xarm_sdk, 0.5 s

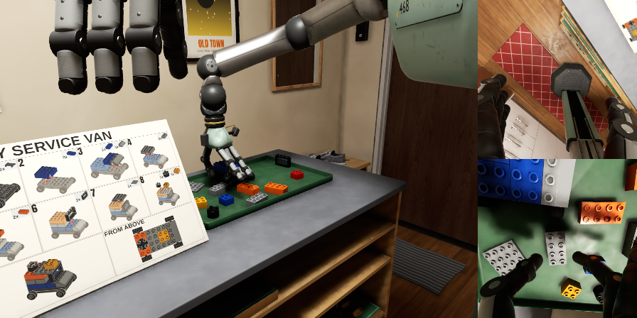R 509 -447 65, -2 2 -100, -85 53 3, 39, tips 0 -29 145, 23 99 132, 0 28 147, -23 103 129. L 438 209 395, 0 0 -100, 0 -100 0, 126, tips 0 76 145, 23 -74 147, 0 -74 147, -23 -74 147. Base. Camera 339 474 397, 11 -95 -29, -99 -10 -4
right.set_servo_cartesian([508.5, -446.8, 64.5, 178.2, 0.3, -122.2])
right.set_gripper_position(264)
right.move_thumb(0.0, -28.9, 145.3)
right.move_index(23.0, 99.2, 132.2)
right.move_middle(0.0, 28.0, 146.6)
right.move_ring(-23.0, 102.6, 129.1)
left.set_servo_cartesian([438.0, 208.5, 395.2, -179.8, 0.0, 0.0])
left.set_gripper_position(850)
left.move_thumb(0.0, 75.8, 144.9)
left.move_index(23.0, -74.1, 146.5)
left.move_middle(0.0, -74.1, 146.5)
left.move_ring(-23.0, -74.1, 146.5)
base.move(0.0, 0.0, 0.0)

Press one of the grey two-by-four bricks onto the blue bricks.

right.set_servo_cartesian([508.8, -444.0, 54.9, 178.3, 0.4, -121.8])
right.set_gripper_position(386)
right.move_thumb(0.0, -37.6, 145.3)
right.move_index(23.0, 103.4, 128.0)
right.move_middle(0.0, 37.2, 146.5)
right.move_ring(-23.0, 102.5, 128.9)
left.set_servo_cartesian([437.8, 208.2, 395.2, -179.7, -0.1, 0.0])
base.move(0.1, 0.1, 0.0)
